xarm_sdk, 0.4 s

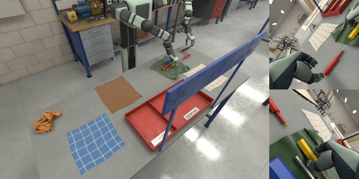R 499 98 12, 0 0 -100, 98 21 0, 17, tips 14 25 104, 17 55 105, 4 54 105, -11 54 102. L 443 332 112, 0 0 -100, -100 -4 0, 30, tips 13 -18 105, 17 -60 105, 4 -61 105, -11 -61 102. Base. Camera 1146 -794 770, -57 39 -72, 58 82 -1
right.set_servo_cartesian([498.7, 98.1, 12.5, 179.9, 0.2, 102.1])
right.set_gripper_position(176)
right.move_thumb(13.9, 25.2, 103.9)
right.move_index(17.4, 54.7, 105.0)
right.move_middle(3.5, 54.3, 104.7)
right.move_ring(-10.6, 54.5, 102.2)
left.set_servo_cartesian([443.4, 331.9, 112.3, -179.8, 0.1, -87.7])
left.set_gripper_position(317)
left.move_thumb(12.7, -17.9, 104.7)
left.move_index(17.2, -60.5, 105.4)
left.move_middle(3.6, -60.7, 105.4)
left.move_ring(-10.7, -61.2, 102.0)
base.move(0.0, 0.0, 0.0)

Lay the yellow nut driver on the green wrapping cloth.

right.set_servo_cartesian([499.2, 97.5, 13.4, 179.9, 0.2, 102.0])
right.set_gripper_position(290)
right.move_thumb(12.6, 18.7, 104.9)
right.move_index(17.5, 58.7, 105.5)
right.move_middle(3.5, 59.0, 105.6)
right.move_ring(-10.6, 59.1, 102.2)
left.set_servo_cartesian([443.4, 332.0, 112.2, -179.9, 0.1, -87.8])
left.set_gripper_position(315)
left.move_thumb(12.6, -18.1, 104.6)
left.move_index(17.2, -61.0, 105.1)
left.move_middle(3.7, -60.8, 105.4)
left.move_ring(-10.6, -60.5, 102.0)
base.move(-0.1, 0.2, 0.0)
